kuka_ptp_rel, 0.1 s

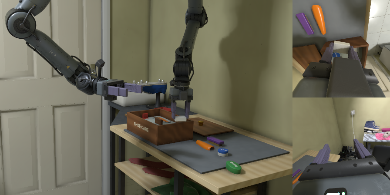R joints -17 40 -81 95 69 26 -151, 211 -130 302, 91 42 0, 42 -91 0, 76. L joints -45 33 -34 111 8 -57 19, 44 203 138, 0 0 -100, -35 -94 1, 49. Torso joints 771. Base. Camera 1313 -727 528, -84 50 -20, 51 86 2

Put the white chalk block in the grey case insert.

L: PTP_REL {A1 -1.05, A2 -1.85, A3 -2.72, A4 -1.03, A5 6.80, A6 1.70, A7 0.42}
L: GRIP(35.6)
